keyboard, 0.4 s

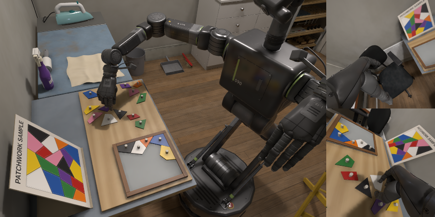R -203 748 762, 1 100 -1, -16 0 -99, 15, tips 14 26 125, 15 68 126, 7 43 74, -10 40 66, -22 39 59. L 291 423 313, 0 100 0, 80 0 60, 96, tips 15 12 123, 21 -106 124, 4 -106 125, -13 -107 122, -28 -104 102. Camera 819, 3 71 71, 100 -5 0

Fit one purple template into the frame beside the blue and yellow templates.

R> a32 f19 w27 e3
